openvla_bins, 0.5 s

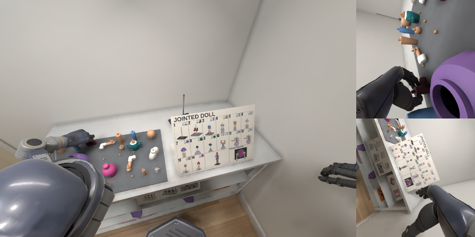R 456 199 307, 27 55 79, -62 -53 57, 96, tips 15 -12 123, 21 106 124, 4 106 125, -13 107 122, -28 104 102. L -532 130 691, -34 19 92, -85 36 -39, 20, tips 15 -27 124, 24 -63 126, 7 -62 125, -10 -40 66, -22 -39 60. Base. Camera 608, 0 -74 -68

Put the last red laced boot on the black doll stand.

128 128 128 128 128 128 255 128 128 128 128 128 128 128 128 128 128 128 128 128 128 128 128 128 128 128 128 128 7 129 119 126 127 131 127 127 131 127 128 128 126 128 128 127 128 128 128
